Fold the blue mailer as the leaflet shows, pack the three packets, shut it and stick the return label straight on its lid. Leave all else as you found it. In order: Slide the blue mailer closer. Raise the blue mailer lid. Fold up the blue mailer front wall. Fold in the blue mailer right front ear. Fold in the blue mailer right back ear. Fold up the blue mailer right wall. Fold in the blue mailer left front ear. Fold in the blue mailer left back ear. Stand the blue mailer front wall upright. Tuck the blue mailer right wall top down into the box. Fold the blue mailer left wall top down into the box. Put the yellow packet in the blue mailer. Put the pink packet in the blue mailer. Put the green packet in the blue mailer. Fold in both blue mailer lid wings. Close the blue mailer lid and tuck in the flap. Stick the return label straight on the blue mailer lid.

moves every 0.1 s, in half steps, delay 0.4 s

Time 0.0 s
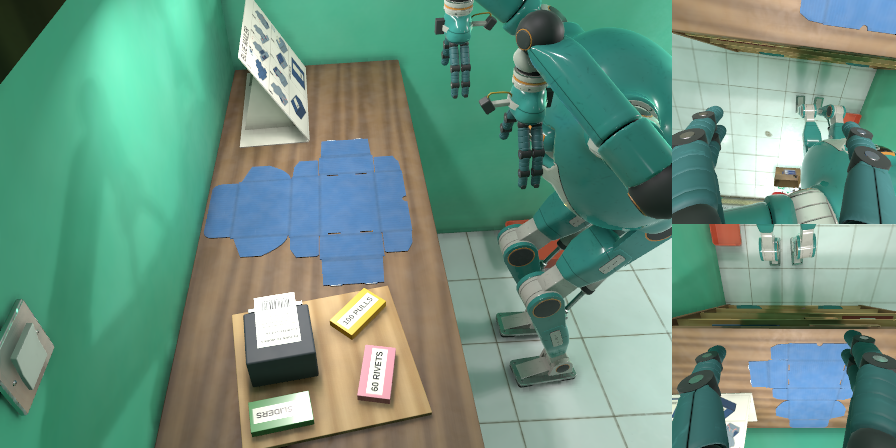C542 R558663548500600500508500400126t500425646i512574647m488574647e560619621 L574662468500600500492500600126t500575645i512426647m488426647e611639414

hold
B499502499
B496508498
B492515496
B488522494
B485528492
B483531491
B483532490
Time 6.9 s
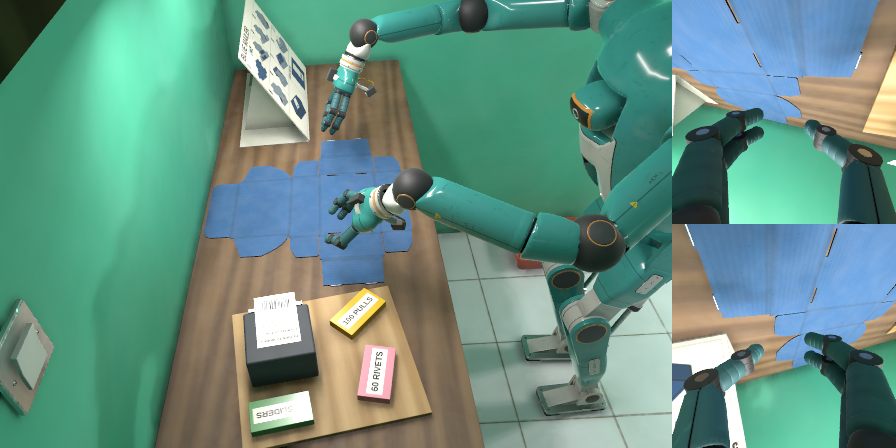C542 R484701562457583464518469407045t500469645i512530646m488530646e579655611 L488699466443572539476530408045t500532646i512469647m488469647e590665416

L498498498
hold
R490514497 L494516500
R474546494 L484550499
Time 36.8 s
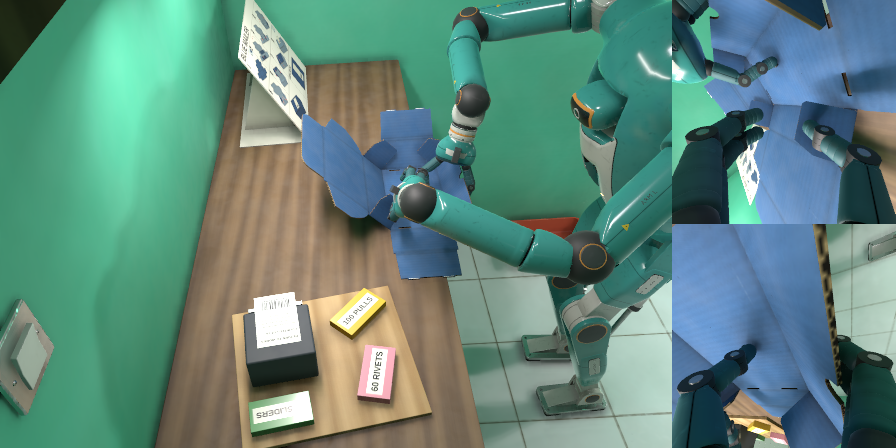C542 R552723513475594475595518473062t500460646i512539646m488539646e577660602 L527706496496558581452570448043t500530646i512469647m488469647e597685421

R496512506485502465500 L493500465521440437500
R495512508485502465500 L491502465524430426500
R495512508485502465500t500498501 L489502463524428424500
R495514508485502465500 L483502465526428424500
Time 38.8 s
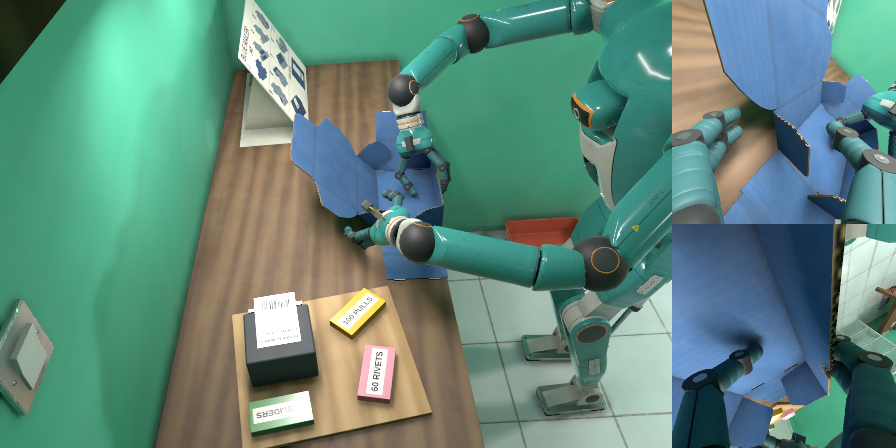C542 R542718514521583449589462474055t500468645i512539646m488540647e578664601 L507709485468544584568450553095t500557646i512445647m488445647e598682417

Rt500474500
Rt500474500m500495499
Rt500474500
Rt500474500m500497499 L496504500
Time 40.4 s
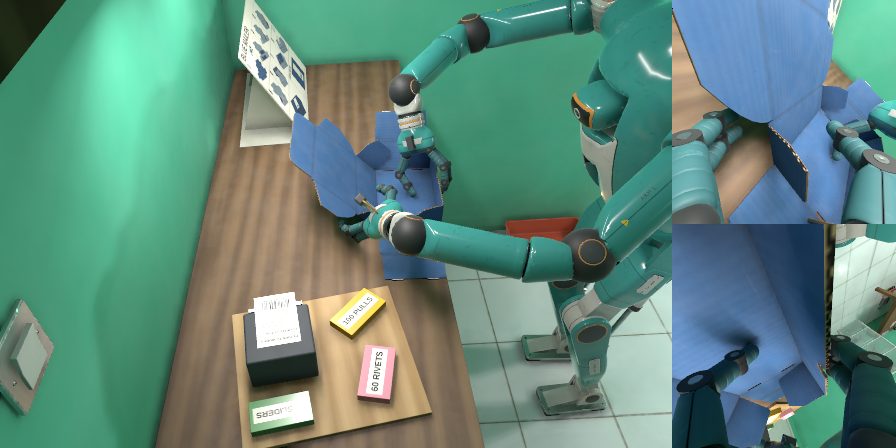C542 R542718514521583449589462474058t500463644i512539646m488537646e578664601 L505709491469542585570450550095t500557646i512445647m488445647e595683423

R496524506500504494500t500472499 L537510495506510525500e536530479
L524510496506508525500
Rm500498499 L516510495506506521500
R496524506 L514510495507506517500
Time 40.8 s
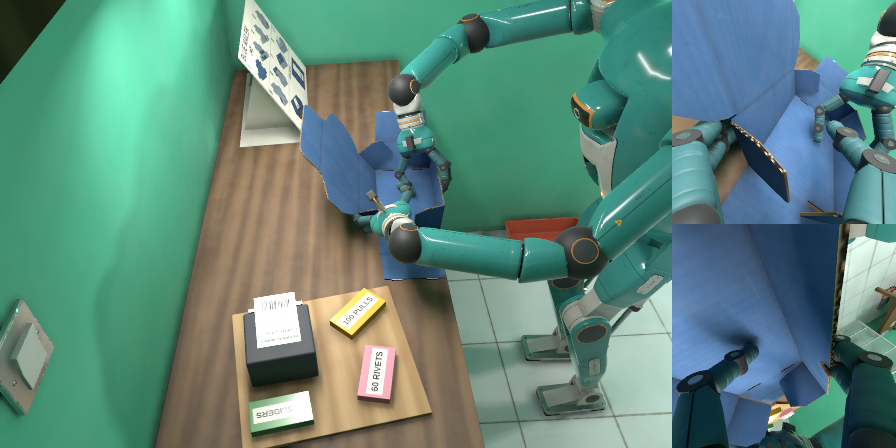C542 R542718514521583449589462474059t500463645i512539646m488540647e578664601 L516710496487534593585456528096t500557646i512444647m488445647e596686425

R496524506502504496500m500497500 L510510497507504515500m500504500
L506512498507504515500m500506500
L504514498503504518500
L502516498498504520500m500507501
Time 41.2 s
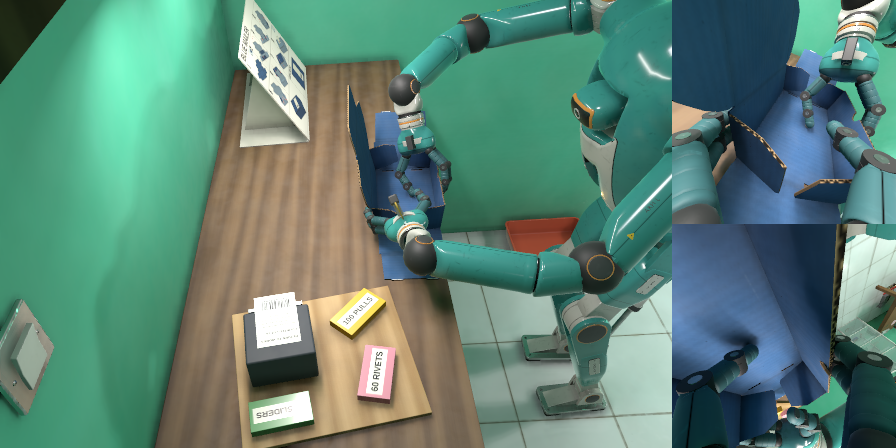C542 R542718514520583448589462474060t500463644i512539646m488540647e578665602 L522711495488527596594471520097t500557646i512444647m488441646e602691422

Rt500473500 L502518500497504516500m500507501
Rm500499500 Lm500507501
Rm500501500 Lt500501500
L502520502m500507501
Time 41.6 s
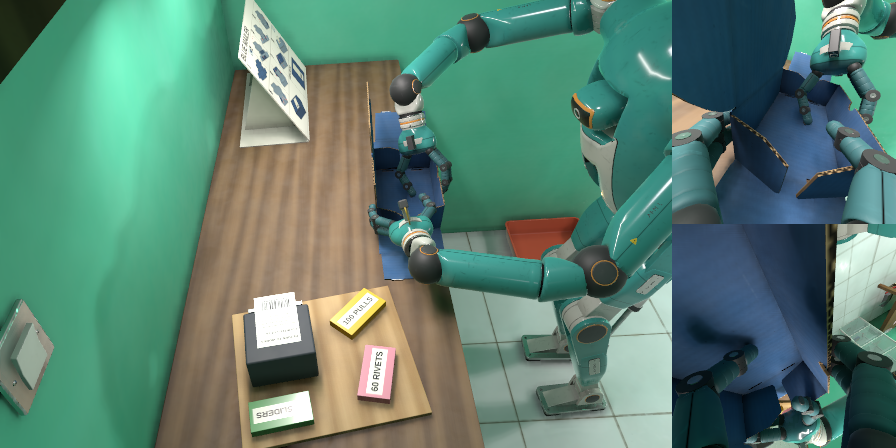C542 R542718514519583448588462472060t500463644i512539646m488539646e578665602 L524712494488521597597483516097t500557646i512444647m488441646e604694423

R496520506
R501494508
R509458513t500483501i500498500m500497500 Lm500507501
R512434521494510494500t500502500i500495500m500495500 Lm500507501
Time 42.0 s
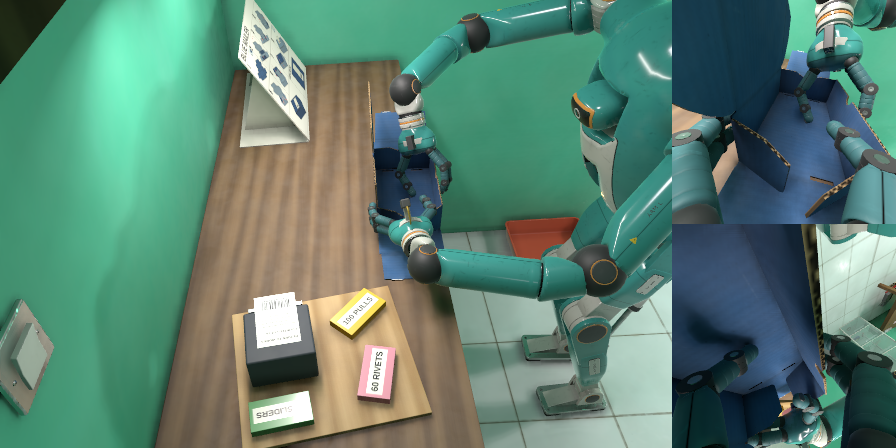C542 R542718514519583448588462472059t500463644i512539646m488538647e578665602 L524712494489522597598488514097t500557646i512444647m488443646e604694423

R514420527484522495500t500516500
R511430543471544492500t500516500i500495500m500495500e548492600 L508518503502500504500
R506438555455566488500t500512500i500495500m500496500e578506629 L506518502502500500500
R502442570449578488500t500511500e604510637 L504520502500498498500m500503501
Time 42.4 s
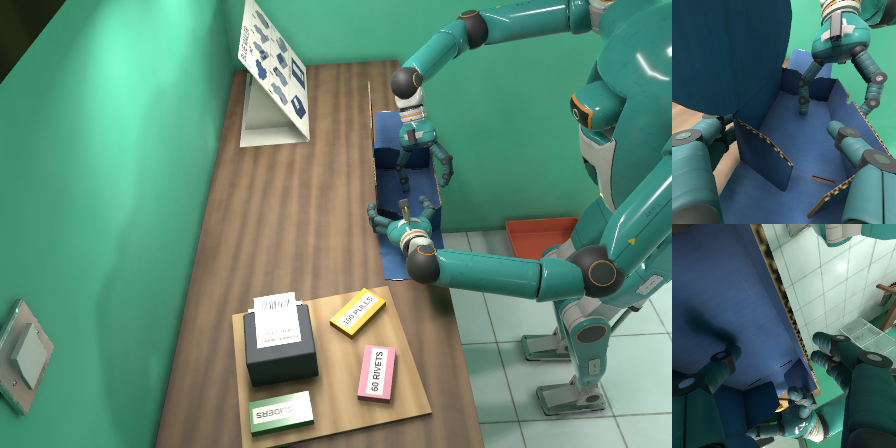C542 R543712515520583448587461471078t500443646i512539646m488537647e578663604 L524712494489522597598488514096t500557645i512444647m488445647e604694423

R503446583447578488500t500505499i500495499m500494499e618500626 L504520500500498498500t500499500m500503500
R501450586451574490500t500502500i500499500m500499500e618482606 L504518500500500498500
R497460586455568490500t500506499i500496500m500496500e606464583 L504520500502500498500m500503500
R496468582461554489500t500515497i500490499m500491498e588464559 Lm500503500
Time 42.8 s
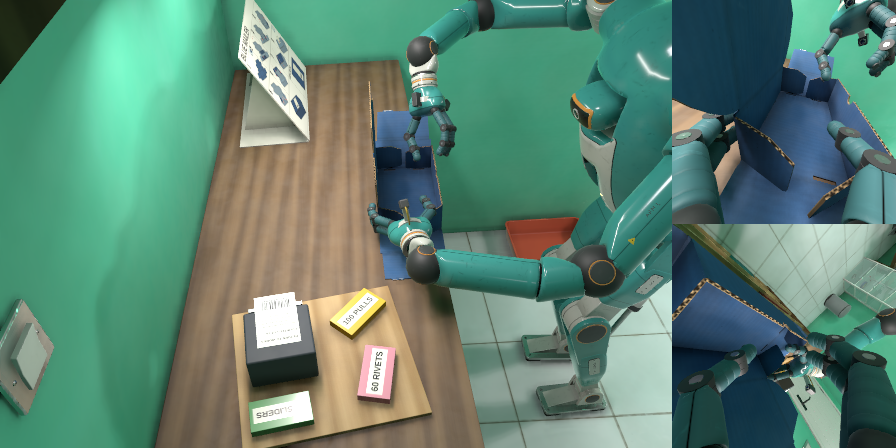C542 R544697525499566425569446451053t500462646i512533646m488532647e588661625 L524712494489522597598486514096t500558645i512444647m488446647e604694423

R494476574471530486500t500502500i500500501m500501500e571496538 Lm500503500
R493482568479512484500e557526521 Lm500502500
R488484569483504483500i500506501
R485488583482500478500i500503500
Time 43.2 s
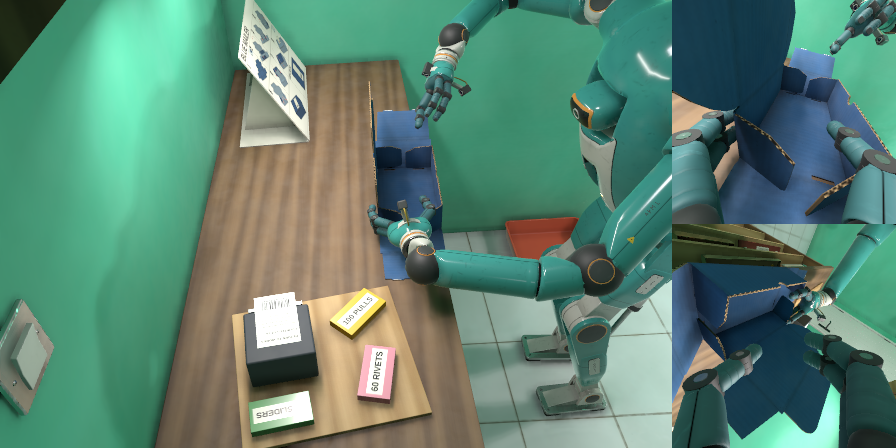C542 R543685544460540417535423446043t500468645i512529646m488528646e612657648 L524713494490522597598483514096t500557645i512444647m488445647e603694424

R480492597478498472500
R476510594474496470500
R472532576474494470500
R473558538478496474500e478550476
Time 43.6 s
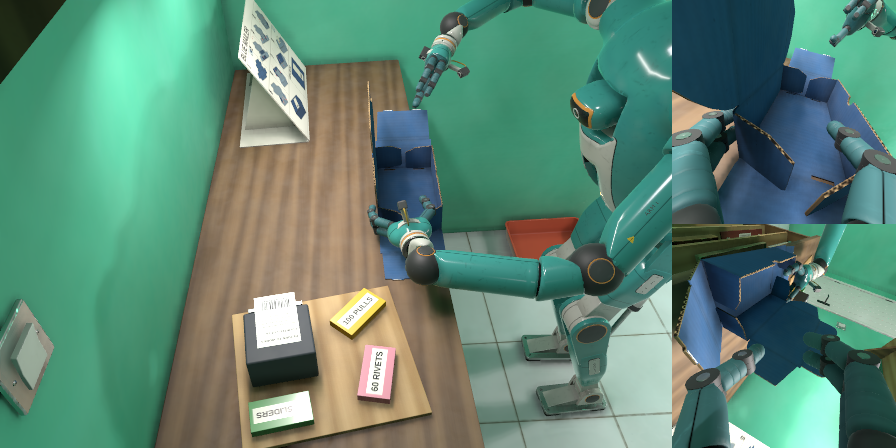C542 R541681560456533416519412456043t500469645i512530647m488529646e625658654 L524713494490522597598483514096t500557645i512444647m488445646e603694424

R478570496484498479500 Lm500502501
R484564443493498487500
R492548401
R496510399494500502500e474528474 Lt500499501
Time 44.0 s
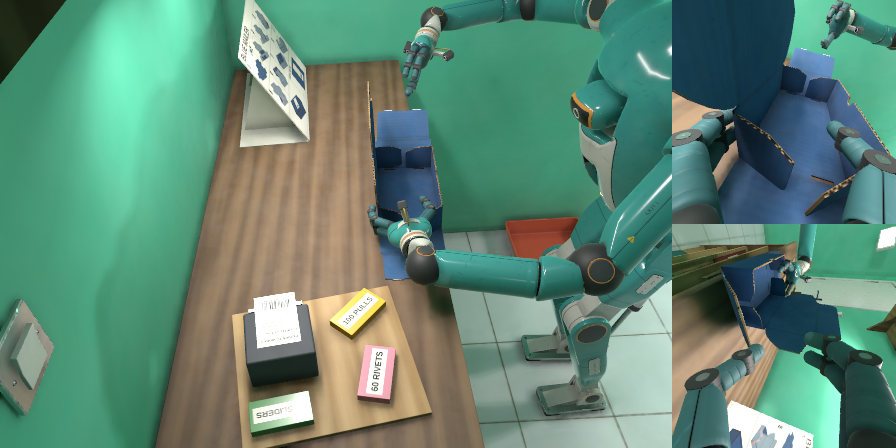C542 R536684579465525410500404474044t500469645i512530647m488530646e629668653 L524713494490522597598483514096t500557645i512444647m488444646e603694424

R498476422484502505500e484524479
R501468432479502508500e490534475 Lm500504500
R501476432477500508500e491548463 L504516500500500502500
R499502456471496510500e500574448 Lm500505500
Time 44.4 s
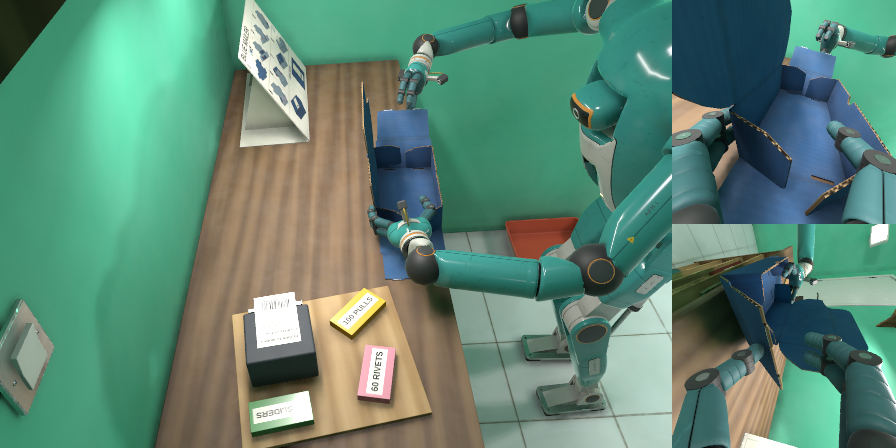C542 R534696564469522408493402479044t500469645i512530647m488530646e623678646 L524713494490522597597483514097t500557645i512444647m488443647e603694424

R499528488465492511500e514594429
R496550504473494508500e515582431
R494552502t500499500e506546452
R492546499504500498500 Lt500498500
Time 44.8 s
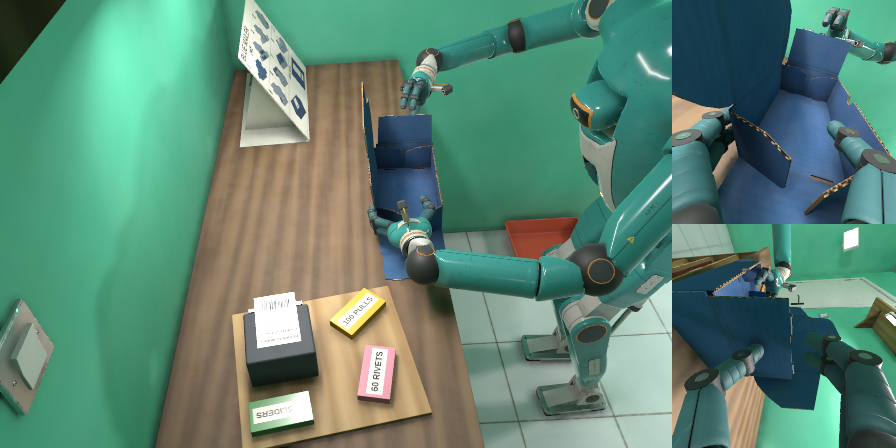C542 R534689549468505405499400495045t500469645i512530647m488530646e620686640 L524713494490522597597482514097t500557646i512444647m488443647e603694424

R494534502510500497500 Lm500505501
R496518504508500497500
Lm500506501
Lt500499500
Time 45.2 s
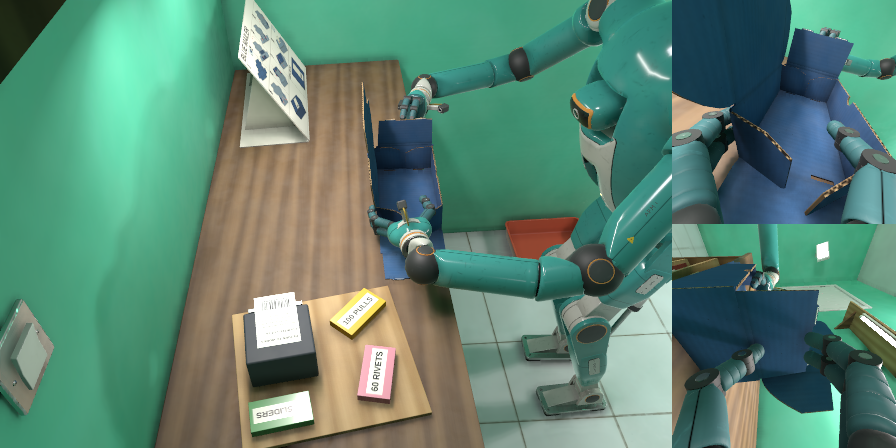C542 R533698549471489405503401510043t500470645i512530647m488530646e622701627 L524713494490522597597482514097t500557646i512444647m488443646e603694424

hold
Lt500497500i500503500m500503500
L504516500t500490501i500507501m500508501
L506516500t500478500i500516501m500517501
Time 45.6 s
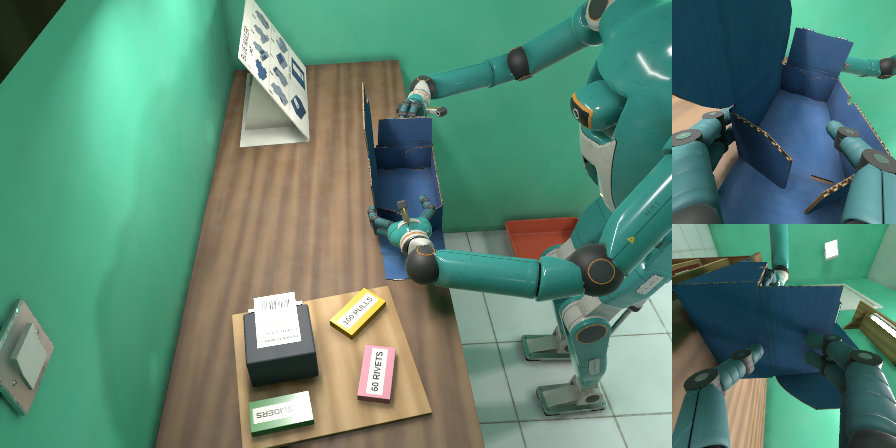C542 R532702550471494405501400506045t500468645i512530647m488530646e621701627 L524713494490522597597482514096t500556646i512444647m488444647e603694424

L506516500t500468497i500524500m500526500
Lt500475497i500520499m500523499
L506516502t500486497i500515498
Lt500494499i500510498m500514498
L500498500t500515502i500493500m500494500
Lt500526502i500481500m500483500
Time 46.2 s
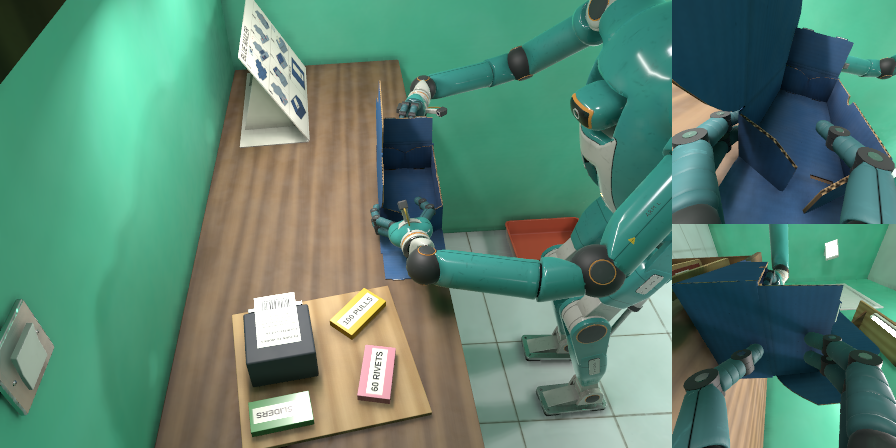C542 R532702550471494405501400505045t500468645i512530647m488530646e621701627 L525713494490522597597482514071t500540645i512454648m488449647e604694423

Lt500532501i500474500m500479501
Lt500518500i500484500
R500500500 L500500500t500506500i500491500
hold
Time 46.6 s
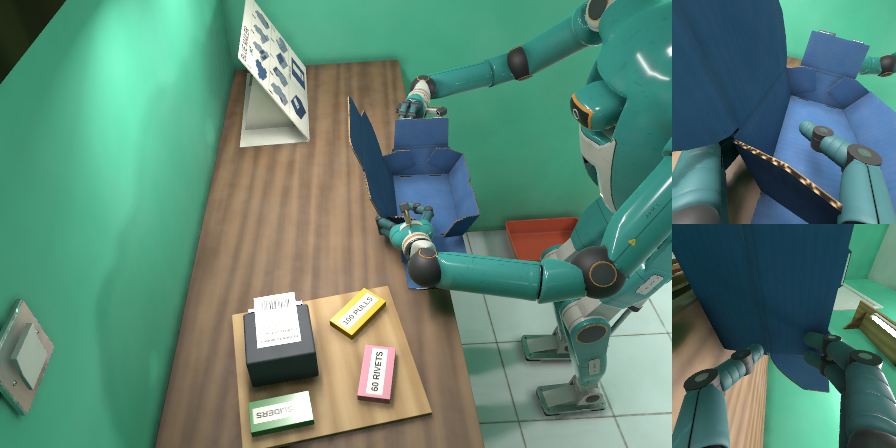C542 R532702550471494405502400505045t500468645i512530647m488530646e621701627 L525715494490522597598483514042t500527644i512468646m488469646e604695423

hold
Li500500499
R500504500 L502500500i500501499
L504500500i500502499
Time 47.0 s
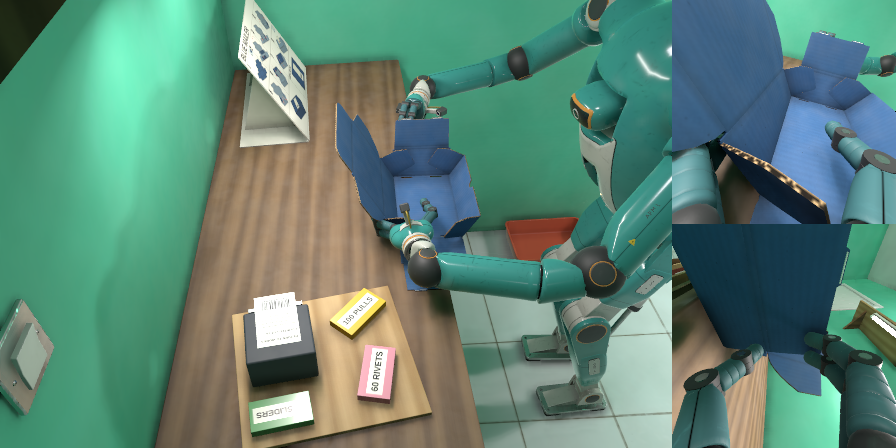C542 R532702550471494405501400505045t500468645i512530647m488530646e621701627 L525715494490522597598483514091t500555645i512446647m488449647e604695424

hold
hold
Li500501501
hold
hold
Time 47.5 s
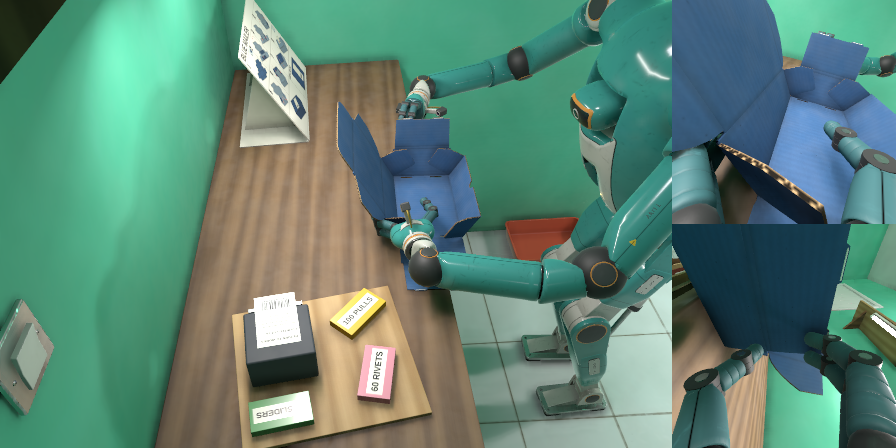C542 R532702550471494405502400505045t500468645i512530647m488530646e621701627 L526714494490522597598484514090t500554645i512446646m488448647e605695423

L504500500i500501500
Li500501500
L502500500
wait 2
R507492533511492507500t500496500i500505500m500505500
R515480567525480514500t500492500i500509500m500509500
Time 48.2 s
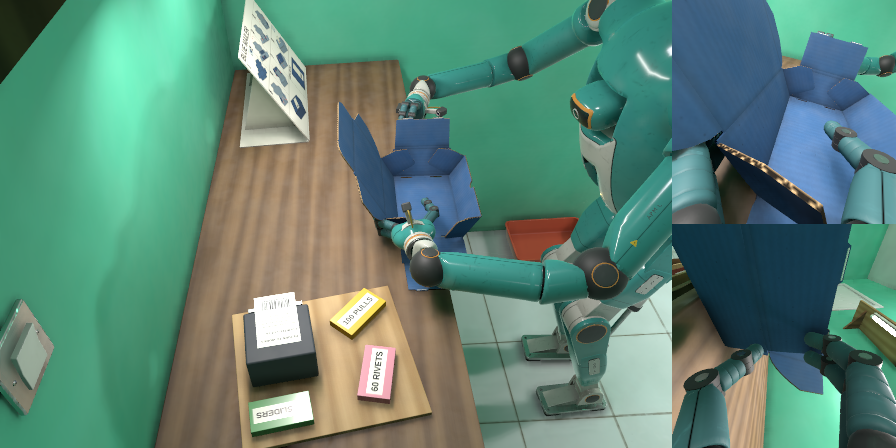C542 R532702550471494405501400505045t500468645i512530647m488530646e621701627 L526715494490522597598483514089t500554645i512447647m488448647e605695423

R518458576537470519500i500508500
R523438560544462522500
R526418524548458524500e445394538
R525406486548456526500e436394519
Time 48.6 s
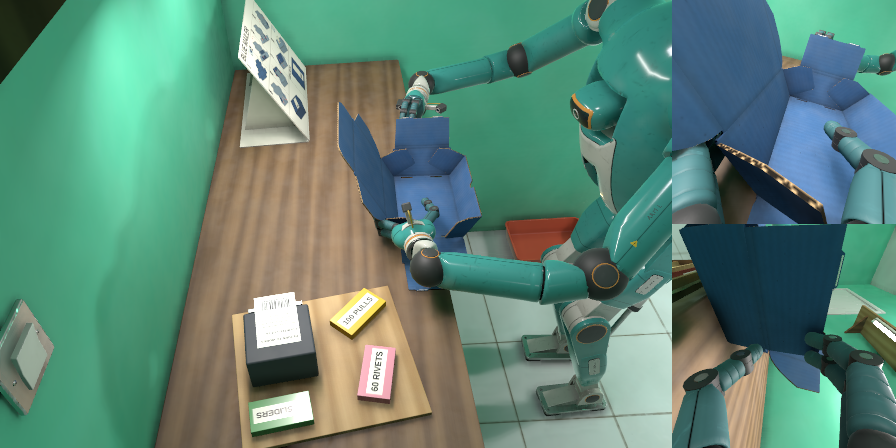C542 R533701555475499403505400500049t500466645i512532647m488532646e621699629 L526714494490522597598483514089t500554645i512447647m488448647e605695423

R521420435548456526500
R517446393548458524500
R512476369548460524500
R509502362548460526500
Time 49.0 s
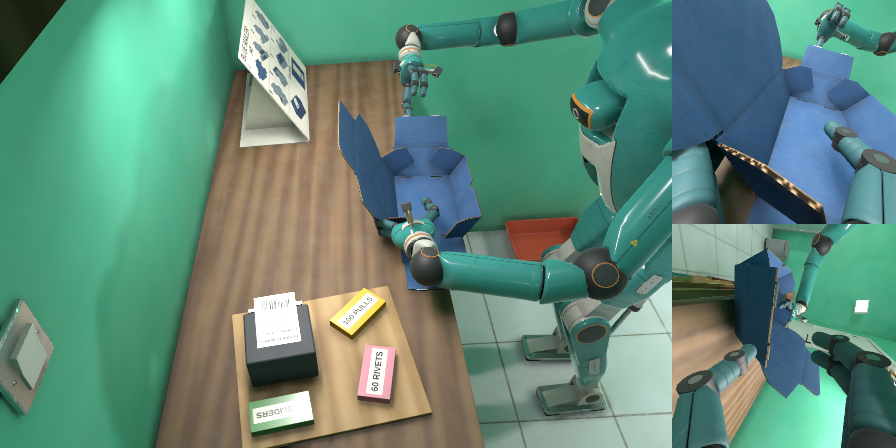C542 R540684563503533406530410469061t500460645i512538647m488538646e609675640 L526714494490522597598483514089t500554645i512447647m488448647e605695423

R507530366548458526500e409454384
R506552378548458526500
R506574398548460526500
R508588418544462526500
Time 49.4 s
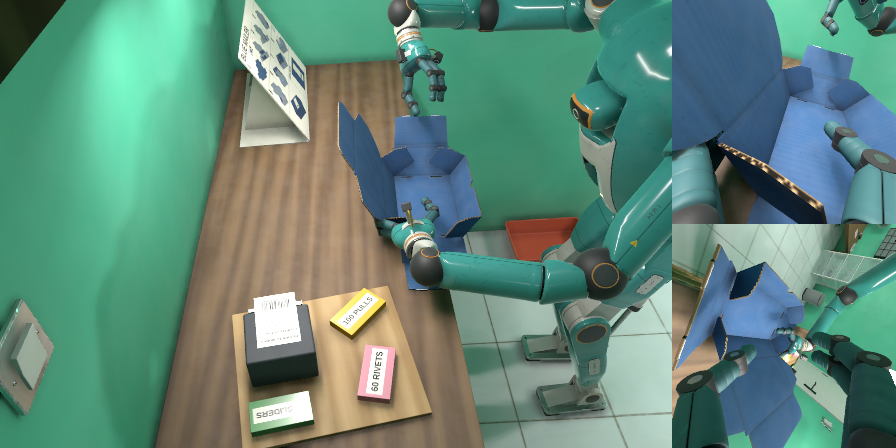C542 R543678541519563425554429455061t500460645i512539647m488539646e593665630 L526715494490522597598483514089t500554645i512447647m488448647e605695423

R504594446531474518500
R503596468517486509500
R501596484
R501588492 L500500500t500504500i500496500m500495499
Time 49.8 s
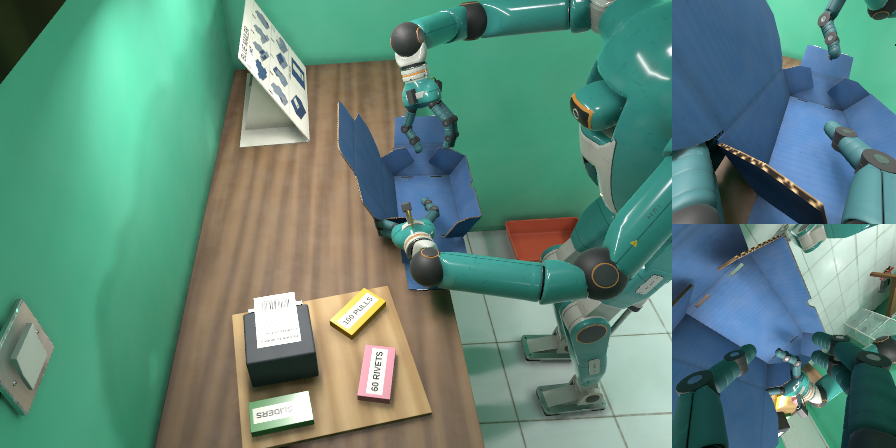C542 R545692517523589460580460456061t500460645i512539647m488539646e576657603 L526715494490522597598483514089t500554645i512447647m488448647e605695423

R500564498 L498502494t500507500i500492500m500492499
R498536500500500502500e504510500 L497502490500498498500i500491500m500493500
R491518507 L485494491497492488500
R485516513t500496501 L470488494494486475500i500498500
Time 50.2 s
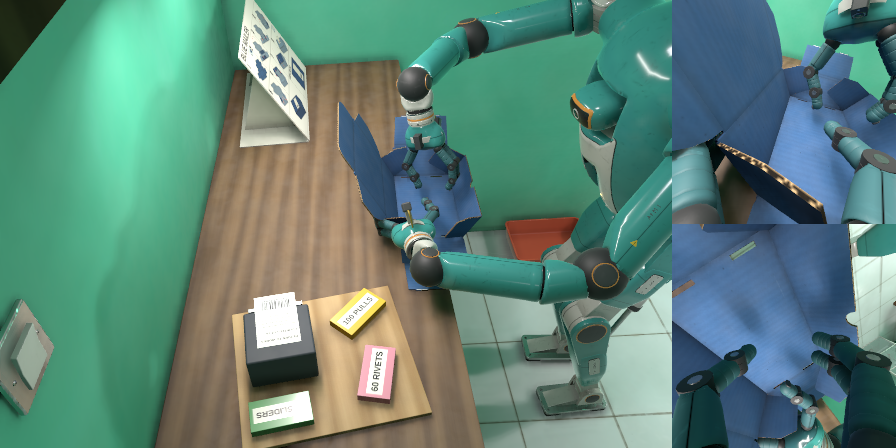C542 R545713511520594473587470460061t500460645i512539647m488539646e574662590 L526715494490522597598483514089t500554645i512447647m488448647e605695423

R474514522500498496500 L458482499494484471500i500501500
R466512529t500489502 L454480502494484471500
R463510533500498498500t500485503 L453480506492482471500
R463510533t500482503 L453482506492482471500
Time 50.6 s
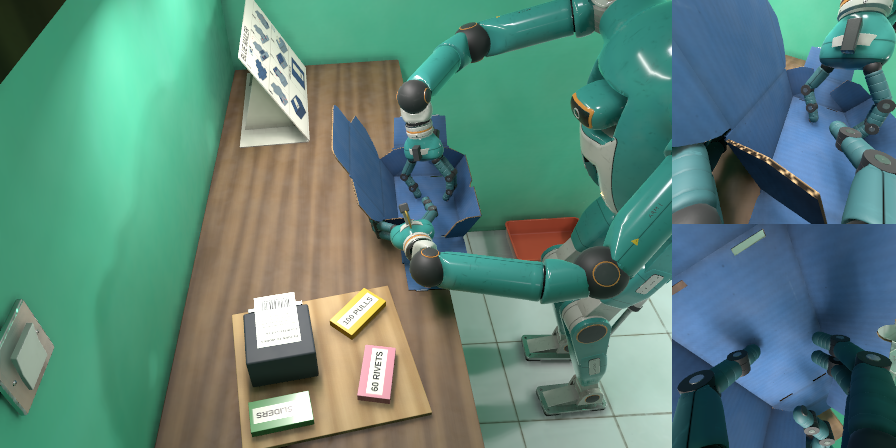C542 R544719511518594473587472460055t500467644i512539647m488539646e575665589 L524714493488524596596477518104t500560645i512439647m488440647e605694422

R468510530500500498500t500480503 L461486507494482471500
R476504524500500498500t500479502 L473492510494484473500
R493466513500498500500t500478502 L485498507495490484500
R512424503500498504500t500479501 L494498504498496494500
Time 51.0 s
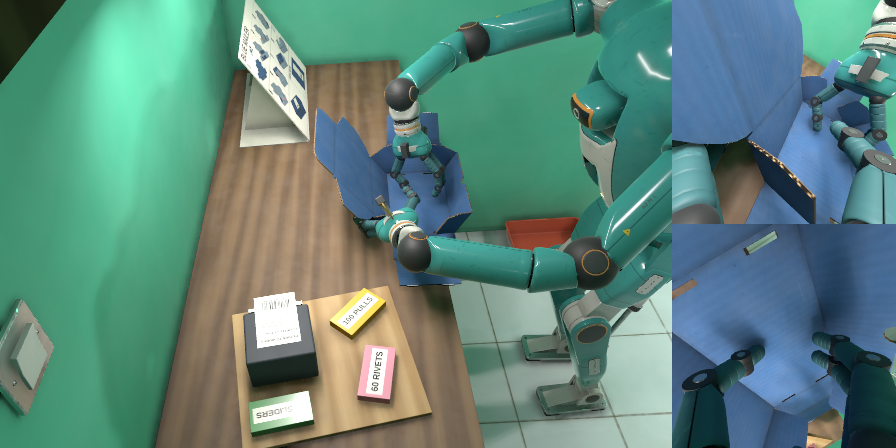C542 R538719516519594473588471462052t500470644i512539647m488539646e575664589 L515710493482533593585459531104t500561645i512440647m488440647e599688423

R539398487501496518500t500497500
R564402481502492530500t500509499e500452548
R584438479503488536500t500512499
R596482478503488538500
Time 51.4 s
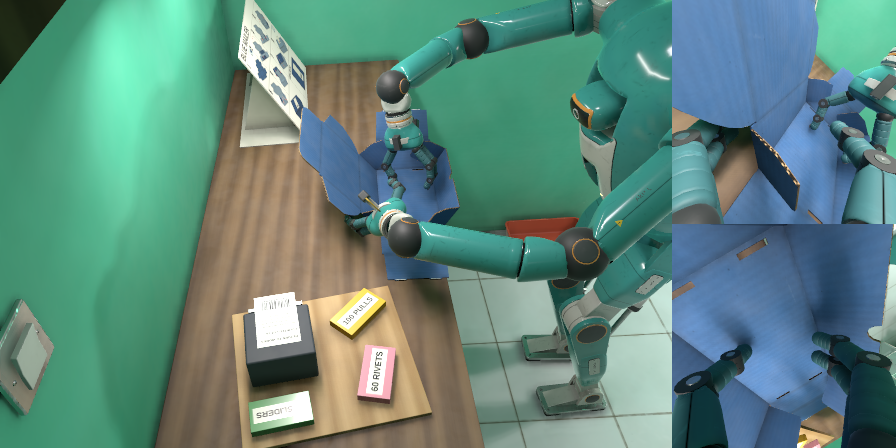C542 R534714519519594473589472463070t500451646i512539647m488539646e574662590 L509709495479539589575447541104t500561645i512440647m488440647e595684424

R574504482500490528500t500504500
R533502491
hold
hold
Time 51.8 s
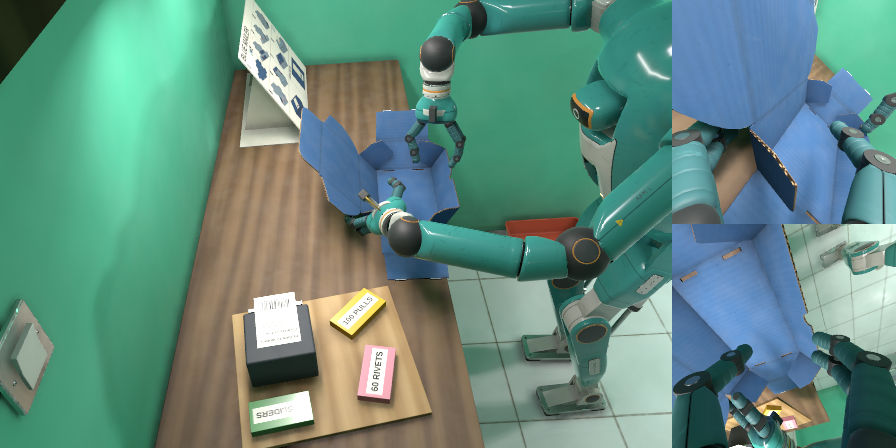C542 R549698516498597476595494469064t500457645i512539647m488539646e574653599 L510709495479539590574447541104t500561645i512440647m488440647e595683424

R498528498502502498500
R496556496
R496568494500502500500
R492566493500504500500
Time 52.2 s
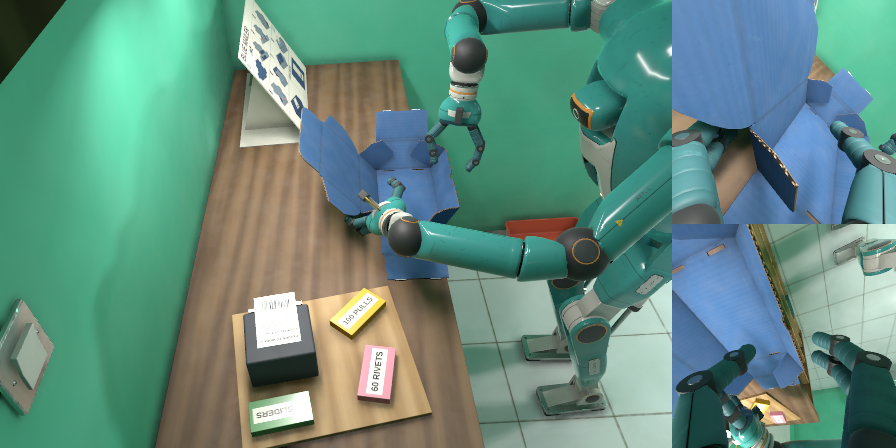C542 R556698514490596475596503472062t500460645i512539647m488539646e575654602 L510709495479539590574447541104t500561645i512440647m488440647e595684424

R472568496
R454570500
R462556501
R482536501500500500500
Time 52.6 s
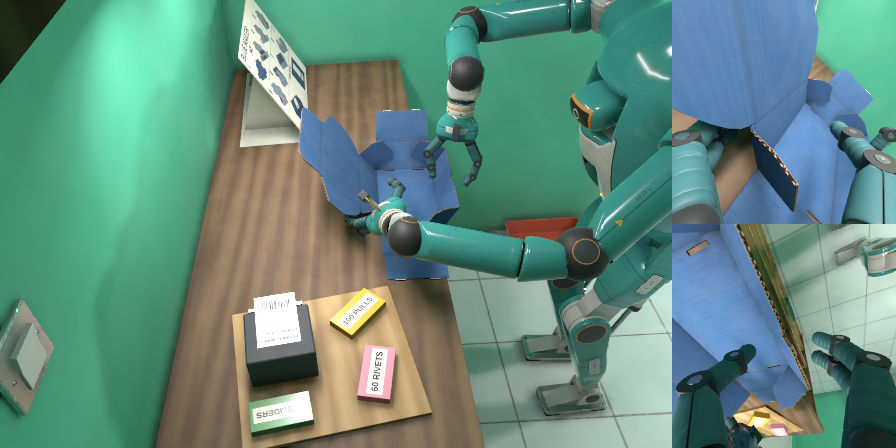C542 R555711513490597476595502470062t500460646i512539647m488539646e576661600 L510709495479539589574447541104t500561645i512440647m488440647e595684424

R494516502495500492500
R496512504487502483500
R496510504484502479500t500498501
R498510504484502477500t500497501
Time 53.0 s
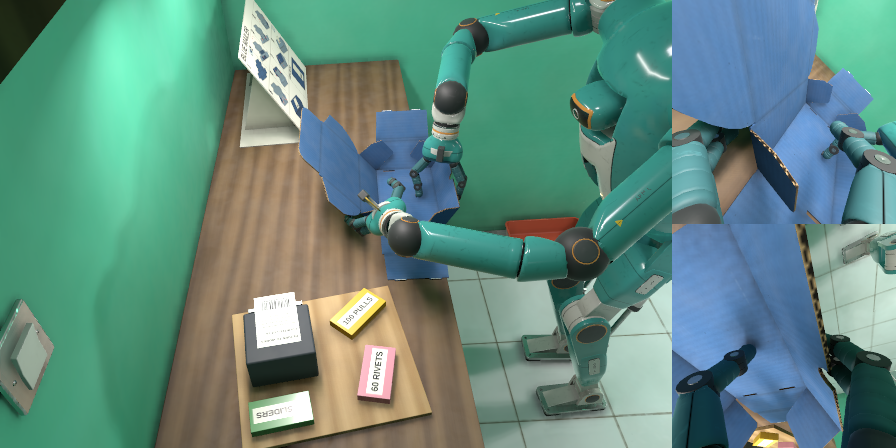C542 R547722512490597476595503469061t500461645i512539647m488539646e577666598 L510709495479539589574447541104t500561645i512440647m488440647e595684424

R498510504484502475500t500496502
R498510504484504475500t500495502
R498512504484504475500
R498512504482502474500t500494502
